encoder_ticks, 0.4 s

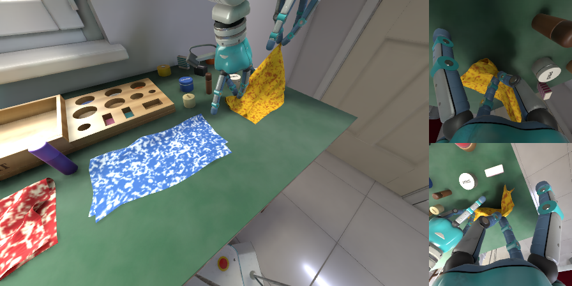R joints 84 54 -79 86 -86 77 5, 543 -233 921, 7 5 -100, -72 -68 -9, 0, tips 0 -7 126, 75 0 122, 0 4 126, -76 0 122. L joints 81 0 -76 50 -104 66 106, 504 -120 812, 13 -22 -97, 77 63 -4, 0, tips 0 1 124, 90 0 113, 0 -9 128, -83 0 119. Torso joints 416. Base. Head -8 48. Camera 155 -11 1006, 66 -9 -74, -14 -99 0
3006,2661,1146,3024,1064,2930,2110,0,0,-7,126,75,0,122,0,4,126,-76,0,122,2974,2048,1187,2621,870,2801,3250,0,0,1,124,90,0,113,0,-9,128,-83,0,119,416,0,0,2048,1956,2593

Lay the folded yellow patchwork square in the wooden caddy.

3006,2662,1146,3024,1064,2930,2110,0,0,32,88,75,0,122,0,-44,69,-76,0,122,2993,2107,1189,2739,874,2852,3320,0,0,-19,110,81,0,120,0,26,103,-78,0,121,416,0,0,2048,1956,2593
